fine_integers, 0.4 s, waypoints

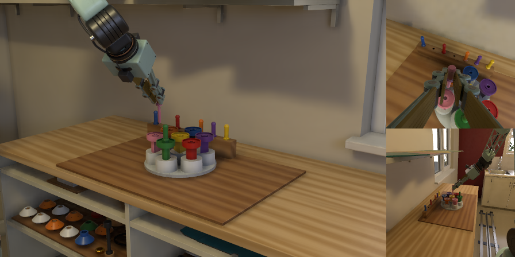R 485 -480 1119, 71 18 -68, 25 -97 1, 13. Base. Camera -573 -1493 1423, 75 61 -27, 63 -78 0
48495,-48018,111938,-27739,-3631,-12057,1340,0,0,0

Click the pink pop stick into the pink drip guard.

46367,-48388,109722,-27742,-3694,-11809,0,-5,1,2
